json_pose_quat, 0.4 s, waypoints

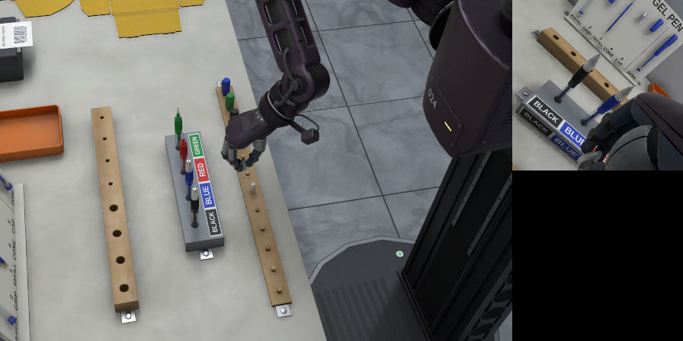R 419 -92 117, 0 0 -100, 100 -5 0, 5, tips 13 30 104, 20 48 105, 6 48 105, -9 34 51, -18 34 47. Base. Camera 670 664 1146, -21 -57 -80, -96 27 6
{"arm": {"position": [0.419, -0.092, 0.117], "rotation": [0.000, -0.725, -0.688, 0.000], "gripper": 0.005, "thumb": [0.013, 0.030, 0.104], "index": [0.020, 0.048, 0.105], "middle": [0.006, 0.048, 0.105], "ring": [-0.009, 0.034, 0.051], "little": [-0.018, 0.034, 0.047]}, "base": [0.000, 0.000, 0.000]}

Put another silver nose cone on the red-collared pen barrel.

{"arm": {"position": [0.477, -0.131, 0.180], "gripper": 0.000, "thumb": [0.013, 0.035, 0.103], "index": [0.019, 0.045, 0.104], "middle": [0.006, 0.045, 0.104], "ring": [-0.009, 0.035, 0.051]}}
